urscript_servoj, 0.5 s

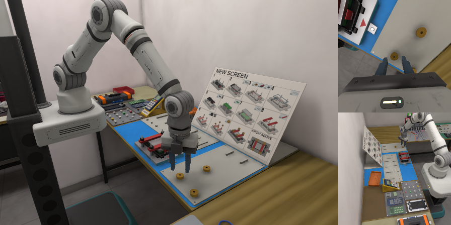R joints 71 50 89 0 42 70, 260 -568 868, 0 0 -100, 63 -78 0, 39. Torso joints 543. Base. Camera -90 -1068 1305, 49 79 -37, 84 -54 -3
servoj([1.2332, 0.8672, 1.5496, 0.0042, 0.7266, 1.2254])
rq_move(165)
set_torso([0.543])
set_base([0.000, 0.000, 0.0000])

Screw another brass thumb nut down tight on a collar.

servoj([1.2343, 0.9158, 1.5459, 0.0044, 0.6827, 1.2246])
set_base([0.000, 0.000, 0.0002])
